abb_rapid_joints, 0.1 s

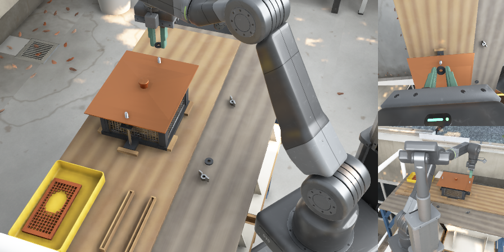R joints 75 43 49 0 88 67, 153 -614 1056, 0 0 -100, -61 79 0, 21. Torso joints 418. Camera 689 357 1894, -37 -57 -73, -83 55 -1
MoveAbsJ [75.3,43.2,49.3,-0.1,87.6,66.9], vmax, fine, tool0;
g_MoveTo 21.3;
Set_torso [417.7];

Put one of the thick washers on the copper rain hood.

MoveAbsJ [75.2,43.3,49.5,-0.1,87.1,66.9], vmax, fine, tool0;
g_MoveTo 0.1;
